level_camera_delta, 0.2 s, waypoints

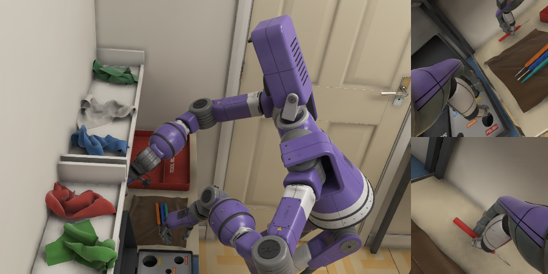R -213 1265 1277, -6 100 -1, -99 -6 -12, 8, tips 15 33 125, 21 57 125, 4 55 125, -12 52 122. L 20 1192 1069, 0 100 0, 100 0 -6, 30, tips 16 -24 125, 21 -69 125, 4 -69 125, -13 -70 122. Base. Camera 1305, 6 59 80, 100 -9 0

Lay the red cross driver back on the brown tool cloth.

R552500476500500500492t499513496i500493498m500496499r500499500 L500500500500500500499t500500500i501500500m500500500r500500500 B500501500
